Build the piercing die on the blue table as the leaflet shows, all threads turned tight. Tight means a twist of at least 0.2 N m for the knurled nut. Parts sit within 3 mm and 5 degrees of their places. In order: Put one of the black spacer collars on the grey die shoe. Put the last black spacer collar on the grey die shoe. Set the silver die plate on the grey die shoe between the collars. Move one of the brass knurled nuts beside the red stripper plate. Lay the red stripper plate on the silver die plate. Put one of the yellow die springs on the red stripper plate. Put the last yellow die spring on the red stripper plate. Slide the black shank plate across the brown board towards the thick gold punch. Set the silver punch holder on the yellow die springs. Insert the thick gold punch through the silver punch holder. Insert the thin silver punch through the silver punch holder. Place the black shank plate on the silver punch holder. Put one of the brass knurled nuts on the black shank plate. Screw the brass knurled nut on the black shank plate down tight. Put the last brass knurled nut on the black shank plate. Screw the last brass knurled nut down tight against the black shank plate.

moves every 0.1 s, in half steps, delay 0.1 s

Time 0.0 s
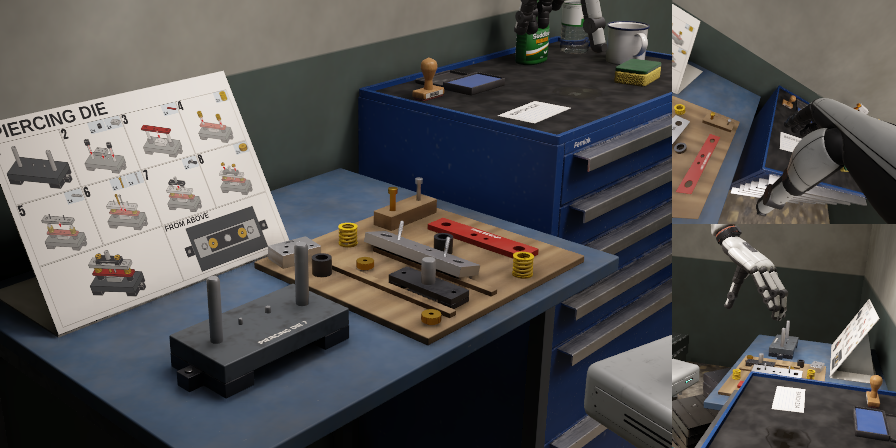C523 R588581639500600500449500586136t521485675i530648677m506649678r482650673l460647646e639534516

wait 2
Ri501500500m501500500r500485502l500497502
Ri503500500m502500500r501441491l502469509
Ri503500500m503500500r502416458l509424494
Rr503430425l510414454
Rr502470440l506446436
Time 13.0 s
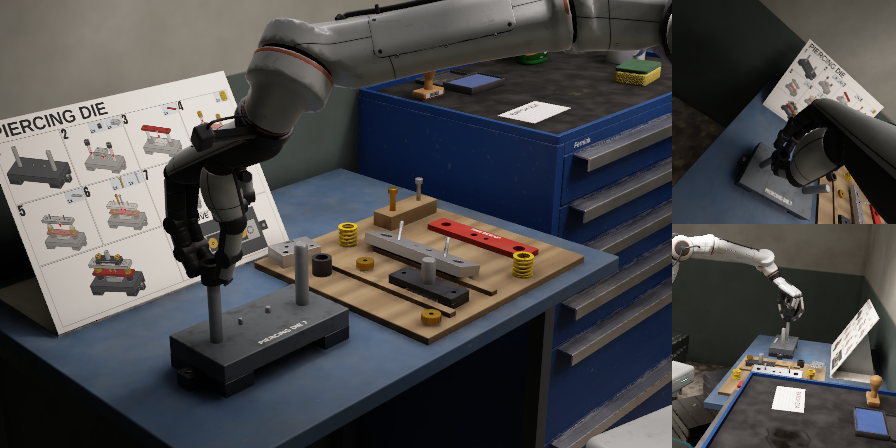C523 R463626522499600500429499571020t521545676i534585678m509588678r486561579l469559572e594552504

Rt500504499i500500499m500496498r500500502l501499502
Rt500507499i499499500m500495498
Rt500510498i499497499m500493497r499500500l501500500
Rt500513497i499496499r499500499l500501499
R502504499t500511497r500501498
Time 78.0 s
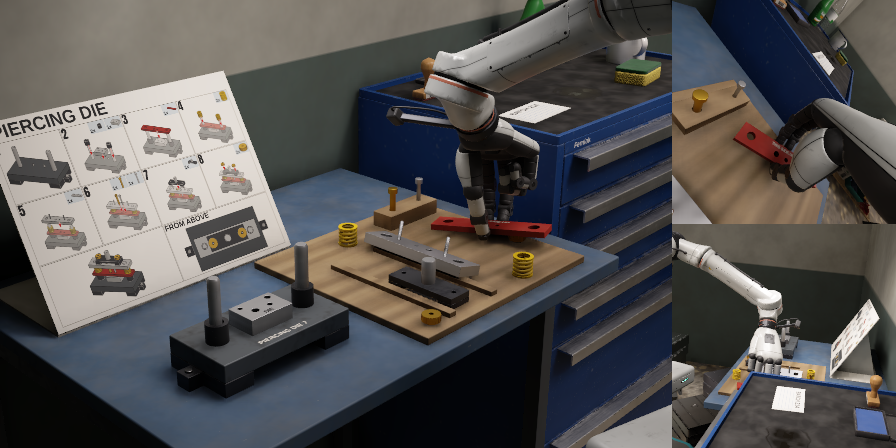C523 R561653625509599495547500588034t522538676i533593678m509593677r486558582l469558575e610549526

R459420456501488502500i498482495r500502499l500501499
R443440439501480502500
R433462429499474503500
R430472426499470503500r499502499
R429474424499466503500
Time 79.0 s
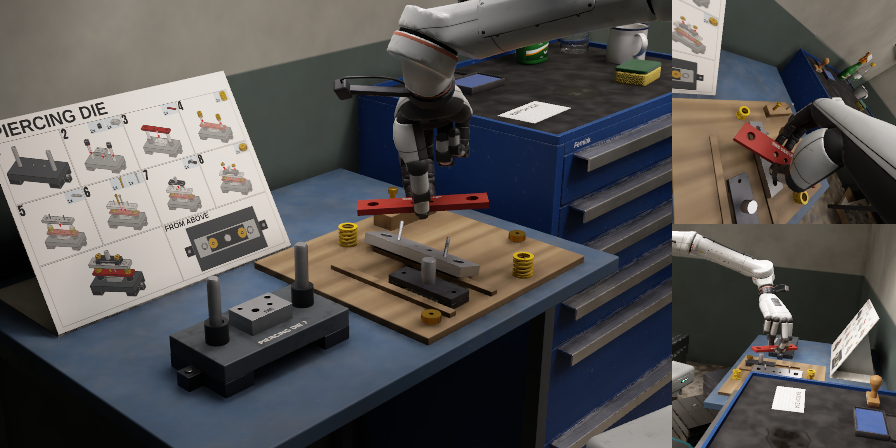C523 R529631591507600501502499600034t522537676i534592678m509593677r485561580l469560573e618545510

R429474424498466505500
R430474426497466506500
R430474426496466505500
R430474426497466504500
R427474425498466505500
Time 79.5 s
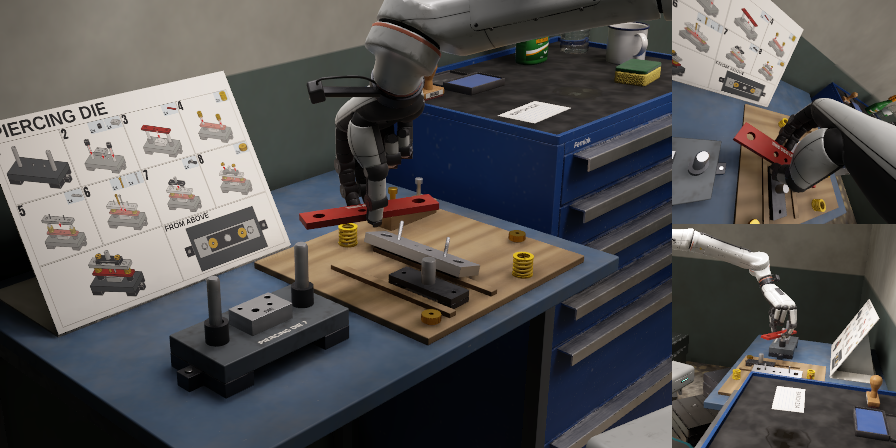C523 R509625570505600502470500595034t522537676i534592678m509593677r485561580l469560573e618545508

R427474425497464506500
R430474426496466505500
R430474426496466505500
R427478425496468505500
R432488430497476504500
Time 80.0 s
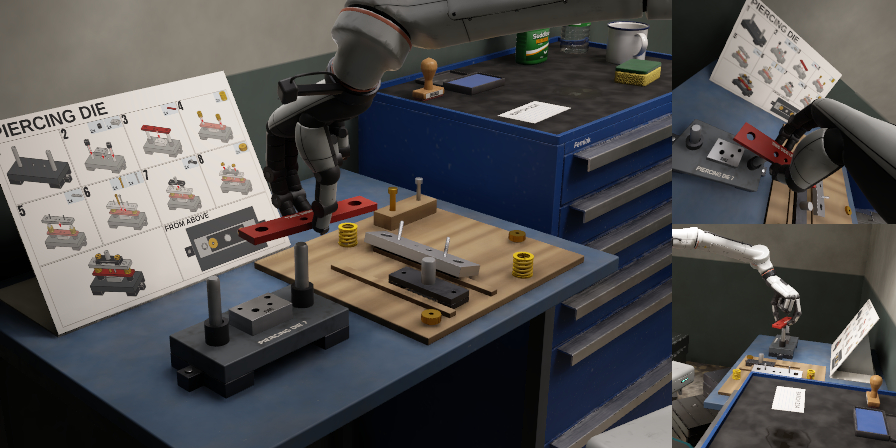C523 R491620551502600501443500582034t522537676i534592678m509593677r485561580l469560573e613545507

R441504438497484504500
R464526462497490504500
R485534485
R496520497
hold
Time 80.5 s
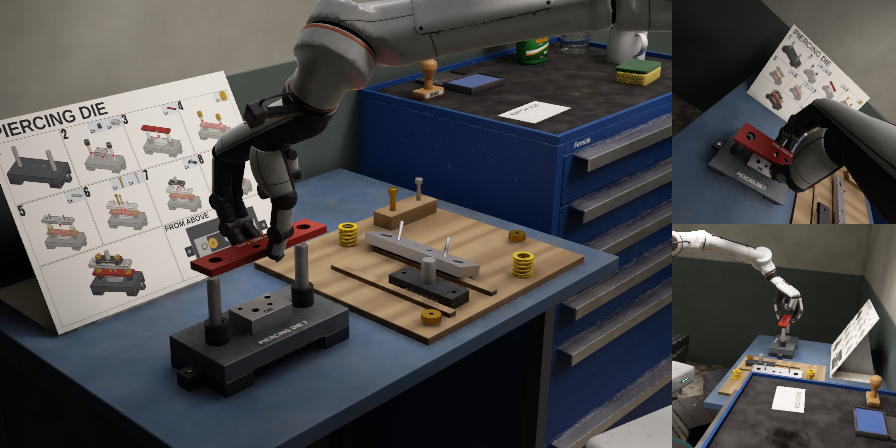C523 R476624535501600500430501571034t522537676i534592678m509593677r485561580l469560573e605547506

Rm499484494
hold
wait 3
R503494501
hold
hold
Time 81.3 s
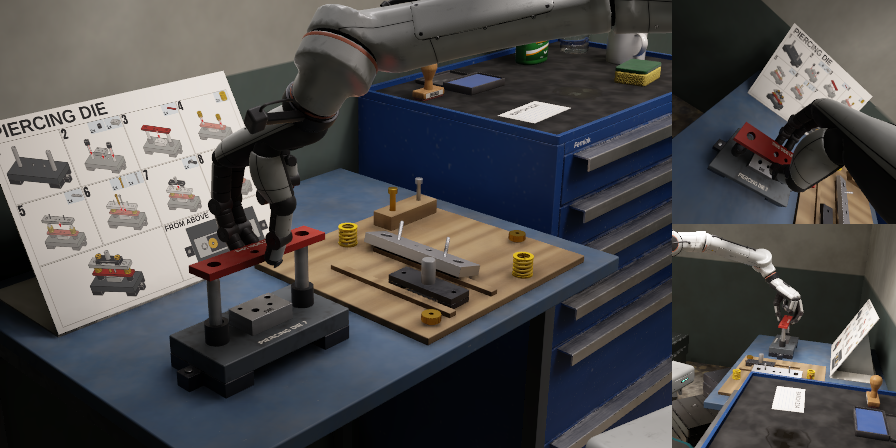C523 R476625535500600500430500571034t522538676i534592678m509593678r485561580l469560573e605547506

hold
R500496500501500502500
R500498500502498504500
R501500502500498504500
R501500502500498504500
R501502502
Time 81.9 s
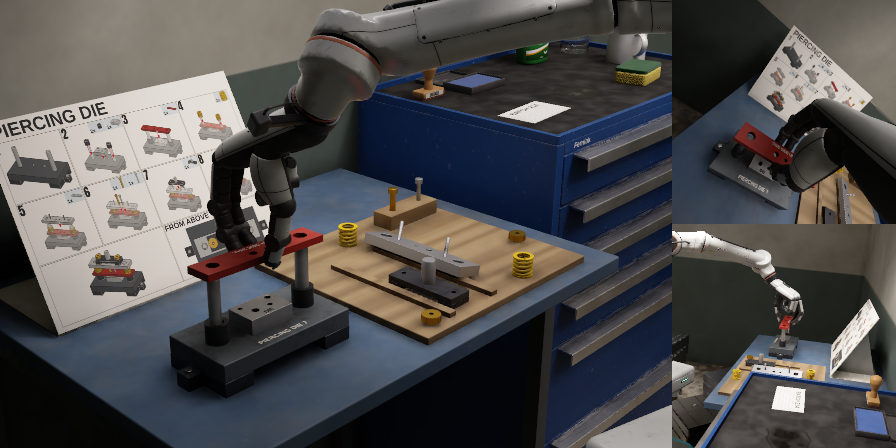C523 R475626535498600500429498571034t522538676i534592678m509593678r485561580l469560573e606547506

R502502499
R503504501
R503504501
R503506501
R504508498
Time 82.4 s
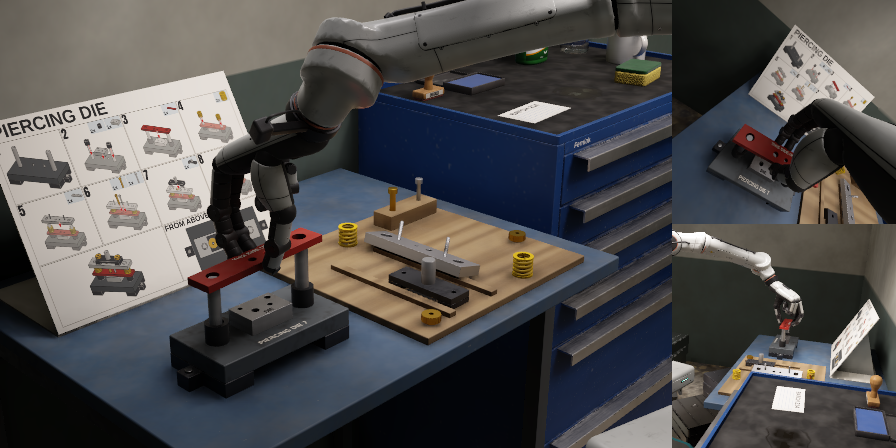C523 R475628536497600500429498570034t522538676i534592678m509593678r485561580l469560573e606547506

hold
hold
R503504501t501517494i499490497m500489497
Rt501509498i499492498m500494499
Rt498480509i502507504m501508506r501496514l502496512
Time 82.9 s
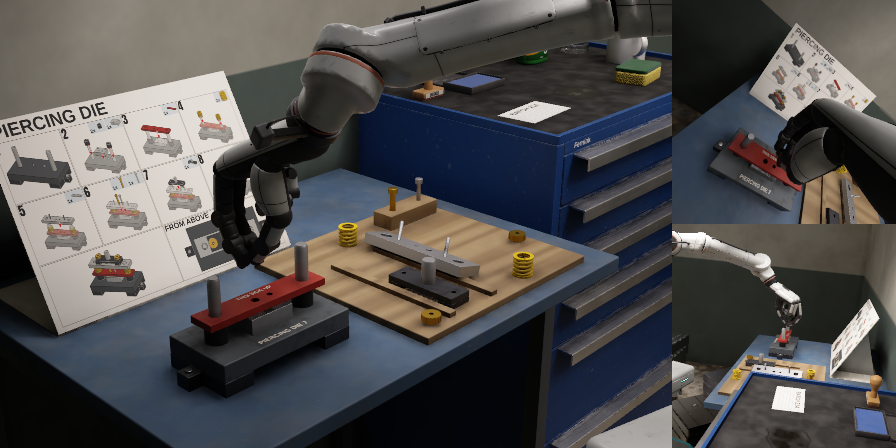C523 R475629535497600500429498570000t524565668i532579674m508577672r485561580l469560573e606547506

Rt498485508i501504504m501505506
Rt498490506i501502502m501503504
Rt499503501i500496500m500497501
Rt500506500i500494500m500495500
Rt500506500m500495500
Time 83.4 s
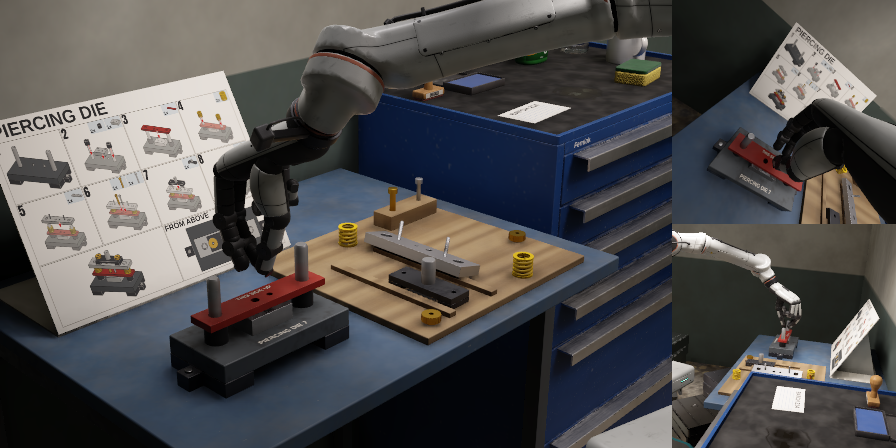C523 R475629536497600500429498570005t521554677i534580678m509579678r486557593l470555584e606547506

R503492501t500496500i500503500m500505500
R505474506t500488500i500511500m500512500
R508456520500502500500t500483500i500516500m500517500
R521460552500506500500t500485500i500514500m500514500
R531476581500510500500
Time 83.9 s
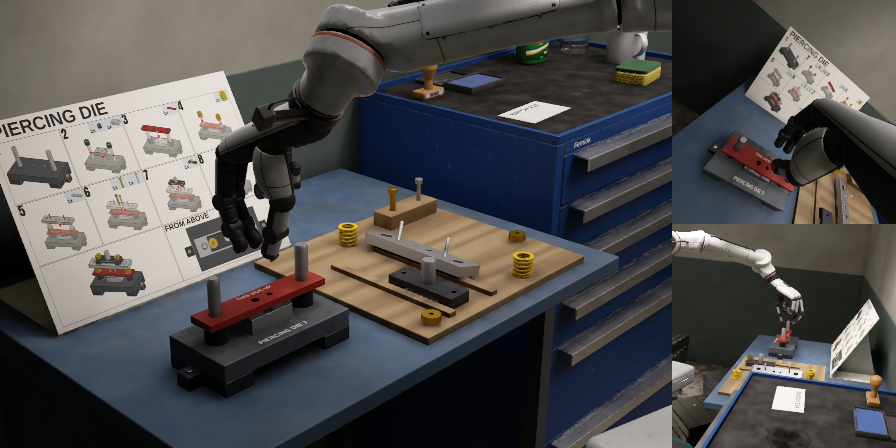C523 R476623539497600501430497571026t521543677i534590678m509590678r486557593l470555585e607547506

R538492595499514498500
R539500601499516498500
R538504600500516500500
R537506598502516499500
R539506601502516499500
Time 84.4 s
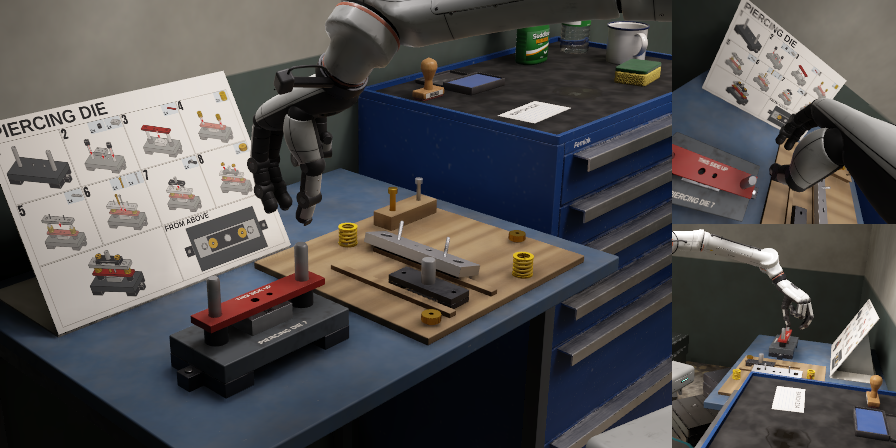C523 R486622566498600500440499580038t521537677i534596678m509596678r486557593l470555585e609547510

R538504600502516499500
R538504600502518499500
R538502600502516499500
R538504600502516499500
R539506597502518499500
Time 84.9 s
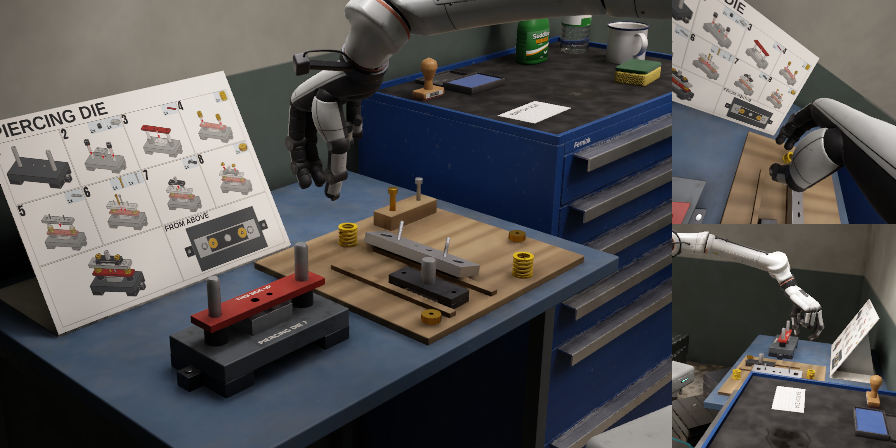C523 R496624594499600499453500588038t521537677i534596678m509596678r486557593l470555585e607548516

R538518595502518499500
R535536588502516499500
R524564564502512499500
R514580536502510499500
R507574514
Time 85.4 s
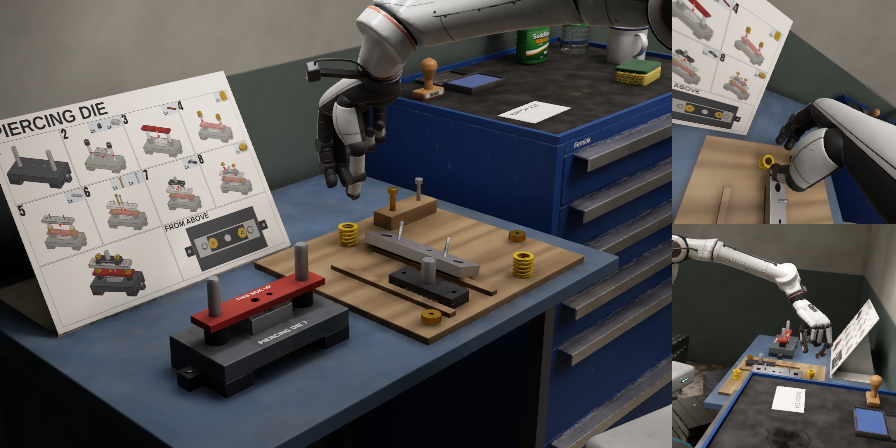C523 R504635616500600498466501594038t521537677i534596678m509596678r486557594l470555585e602551525

R504554503
R503524496
hold
R501498497
hold
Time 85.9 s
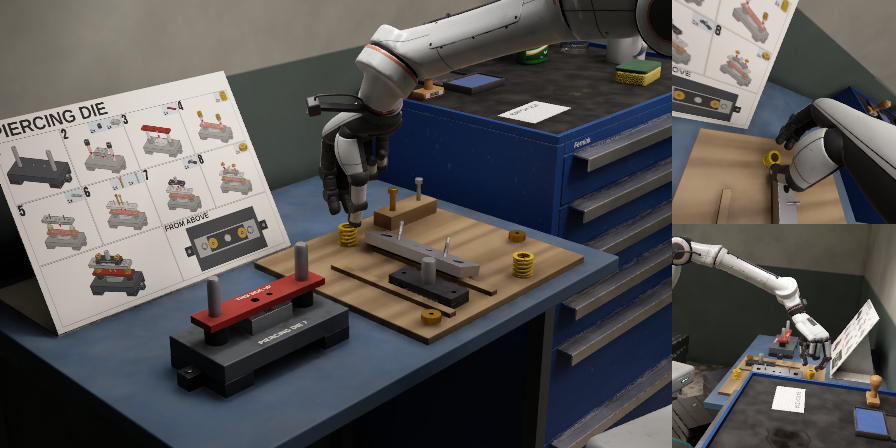C523 R504645617500600499467501595038t521537677i534596678m509596678r486557594l470555585e600553528

R502502499
R501516497502502499500
R501532497
R501540497
R502532499
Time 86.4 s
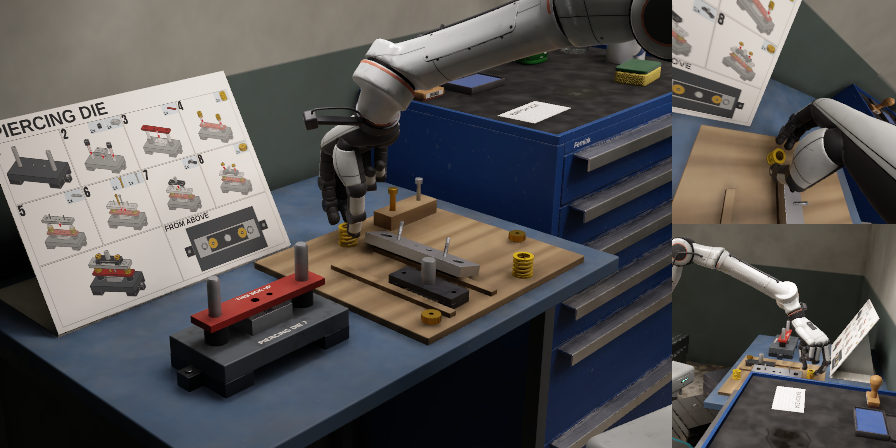C523 R504650617501600500468500595038t521537677i534596678m509596678r486557594l470555585e598553528

R502516499
hold
R504496500501500502500
hold
R502498499
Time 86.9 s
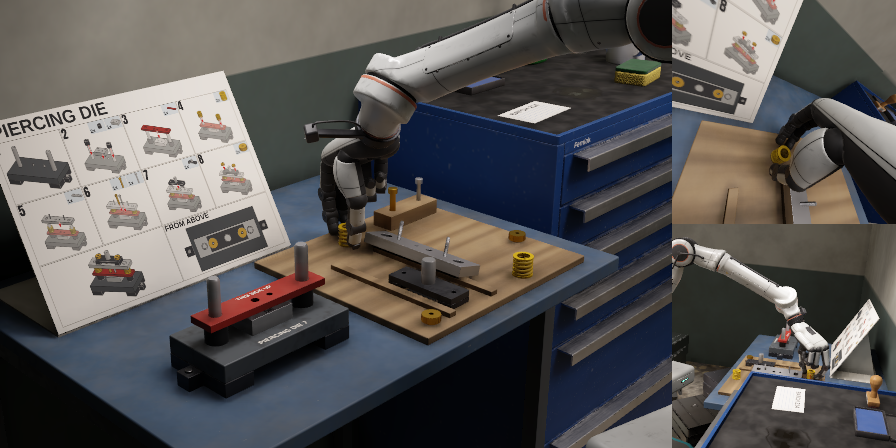C523 R504654617500600500468500595038t521537677i534596678m509596678r486557594l470555585e597554529

Rt500504500i500496500m500496500
R502498499t500506500i500495500m500495500
Ri500495500m500495500
Rt500505500i500494500m500495500
Rt500504500i500495500m500495500
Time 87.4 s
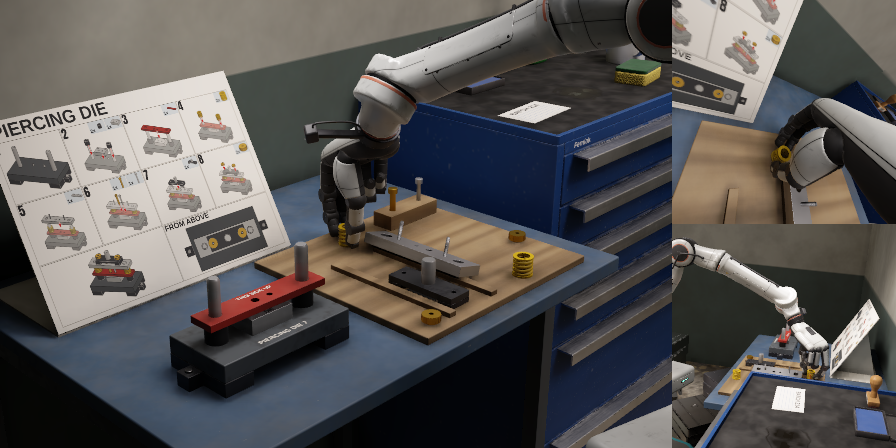C523 R504654617500600500468500595027t521542677i534591678m509591678r486557594l470555585e597554529

Rt500501500i500499500m500499500
Rt500505498i500498499m500498499r500500499l500500499
Rt501511496i499496498m499496497r500500496l500500496
Rt501512496i499494498m499494497l501500496
Rt501512497i499494498m500494497r500500496l501501496
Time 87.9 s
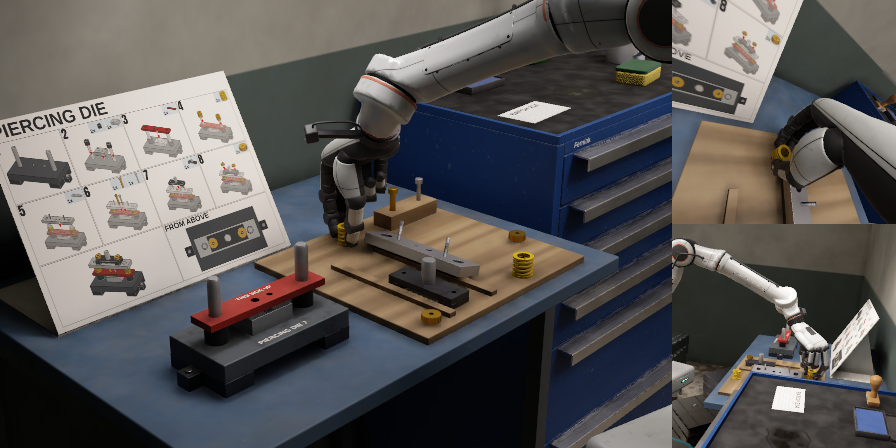C523 R504654617500600500468500595021t522546676i534587678m509588677r486557591l470556582e597554529

Rt500512497m500494498r500500496l501501496
Ri499493498m500493498r500500496
Rt500513497r500501496l500501497
R502492499r499501496l500501497
R500470496
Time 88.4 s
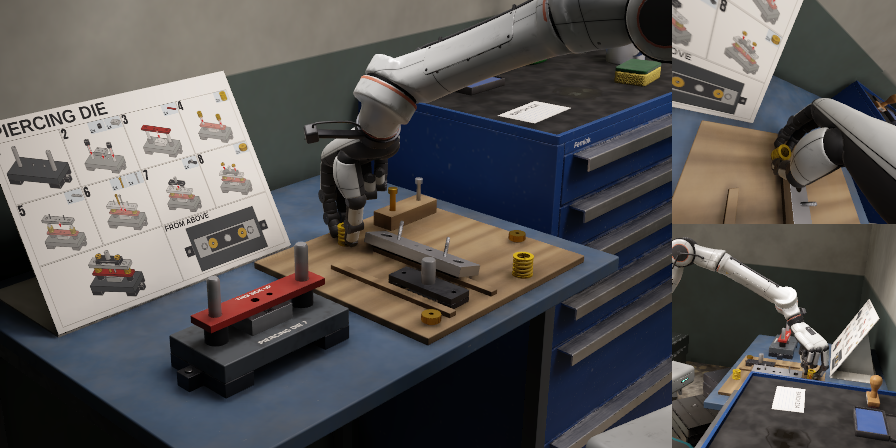C523 R504654617500600500468500595019t522546676i534586677m509588678r486557585l470557577e597554529

R497448486t501512496r499501496l500501497
R486438460500496500500
R473438435500492500500
R463448416500488500500m500493497r500502499l500501499
R461462408499486498500t501515496i498492498m500491497r500502499
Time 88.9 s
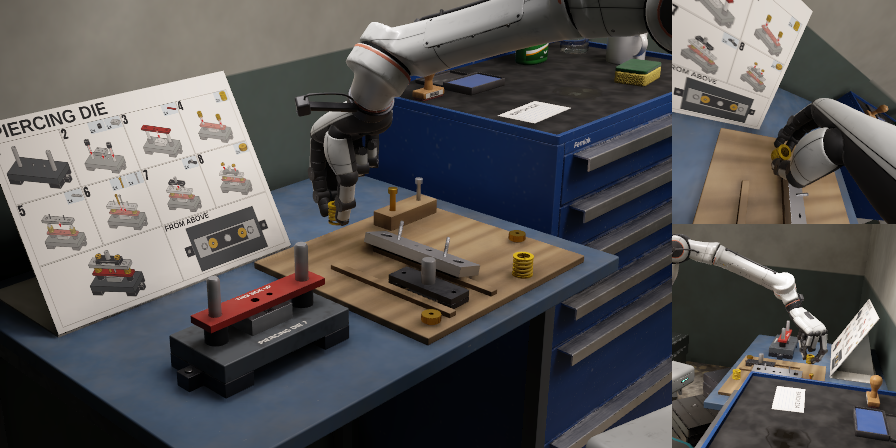C523 R499640607499600501464499593019t522546676i534587677m509588678r486558581l469558573e600551524

R460468406497486499500t501516495m500491496r500502499
R460468406498486501500r500502499
R462468405498486501500
R462468405497486499500
R460468406497486499500t501515496m500492497
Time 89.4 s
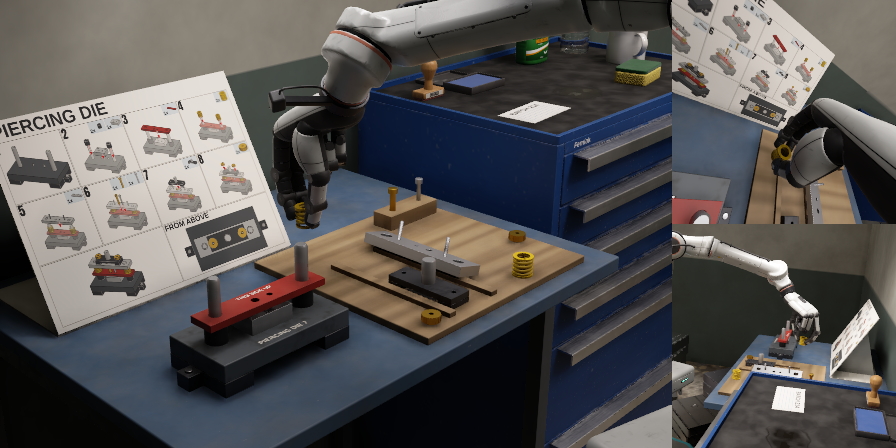C523 R488631580500600501452499588019t522546676i534586678m509588677r486561579l469559572e603549516

R460468406498484501500
R459468404498484501500
R460468406498486501500
R460468406498486501500t501514496i499494498m500493497
R460468406498484501500
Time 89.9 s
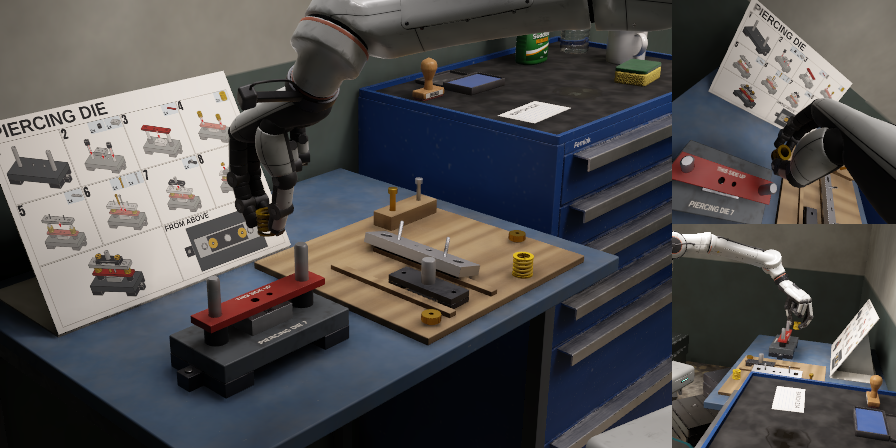C523 R476623554500600501441499581019t522546676i534586678m509588677r486561579l469559572e602549510

R460468406497484499500t500513496
R461472408497486499500
R461480408498488501500
R466496418498492501500
R479520448
